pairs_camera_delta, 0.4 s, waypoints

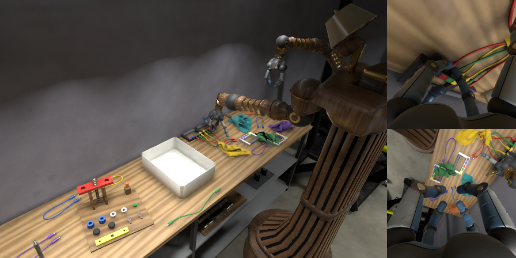R 547 -311 1796, -5 84 55, -41 -52 75, 44, tips 0 -32 178, 31 0 179, 0 31 178, -32 0 179. L 148 9 2110, -26 90 34, 76 41 -51, 162, tips 0 147 155, 11 3 179, 0 -34 132, -11 2 179. Base. Camera 1170, 5 -84 -54

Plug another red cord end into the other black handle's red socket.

R: position x=-1 y=+0 z=+0 rotation rx=+0.3 ry=+0.5 rz=-0.4 grip=+1 thumb thumb_x=+0 thumb_y=+0 thumb_z=+0 index index_x=+0 index_y=+0 index_z=+0 middle middle_x=+0 middle_y=+0 middle_z=+0 ring ring_x=+0 ring_y=+0 ring_z=+0 | L: position x=-2 y=+0 z=+2 rotation rx=-0.1 ry=+0.2 rz=-0.1 thumb thumb_x=+0 thumb_y=+1 thumb_z=-1 index index_x=+5 index_y=-5 index_z=+1 middle middle_x=+0 middle_y=+0 middle_z=+1 ring ring_x=-5 ring_y=-2 ring_z=+0 | base forward=+0 left=+0 turn_left=+0.0
